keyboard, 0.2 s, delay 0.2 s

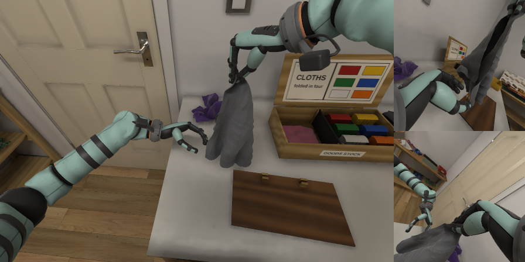R 72 193 323, -20 97 16, -75 -26 61, 0, tips 13 35 105, 19 40 105, 4 37 105. L 2 403 323, 72 30 -62, -65 0 -76, 29, tips 13 -19 105, 18 -60 106, 3 -61 106. Base. Head 5 38. Camera 564, -1 73 68, 100 1 0

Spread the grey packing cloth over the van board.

L> d1 f1 s1
